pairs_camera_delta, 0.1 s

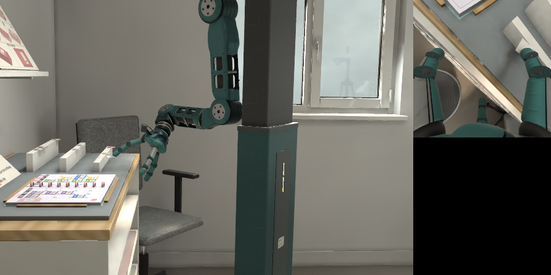R -248 105 1751, -59 78 -18, -41 -10 91, 148, tips 0 -84 153, 73 42 153, -73 42 153. Base. Camera 1205, 2 -99 -12

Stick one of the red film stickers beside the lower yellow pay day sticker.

position x=+1 y=-18 z=-13 rotation rx=+1.3 ry=+1.9 rz=-3.6 index index_x=+0 index_y=+0 index_z=-1 middle middle_x=+0 middle_y=-1 middle_z=+0 | base forward=+0 left=+0 turn_left=+0.0
